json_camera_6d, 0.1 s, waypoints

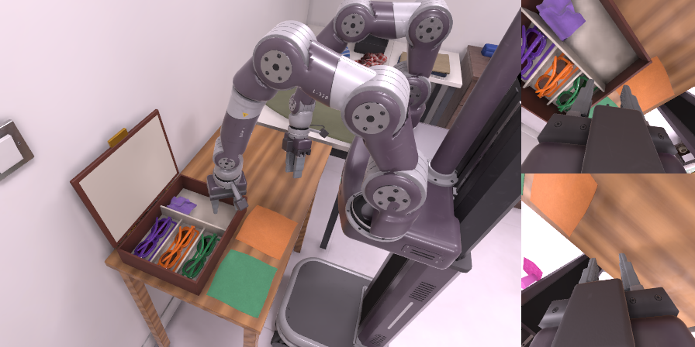R 109 -7 1050, -7 91 41, -42 -40 81, 40. L -98 91 890, -11 63 77, 96 -14 26, 50. Base. Camera 813, 5 -71 -70
{"right": {"position": [0.109, -0.007, 1.050], "rotation": [-0.903, 0.117, -0.414, -0.425, -0.401, 0.812], "gripper": 0.040}, "left": {"position": [-0.098, 0.091, 0.890], "rotation": [-0.271, -0.767, 0.581, 0.956, -0.144, 0.256], "gripper": 0.050}, "base": [0.000, 0.000, 0.000]}

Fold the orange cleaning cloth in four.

{"right": {"position": [0.096, 0.013, 1.028], "rotation": [-0.800, 0.261, -0.540, -0.598, -0.421, 0.682], "gripper": 0.040}, "left": {"position": [-0.061, 0.113, 0.878], "rotation": [-0.022, -0.771, 0.637, 0.996, 0.036, 0.078], "gripper": 0.050}, "base": [0.000, 0.000, 0.001]}
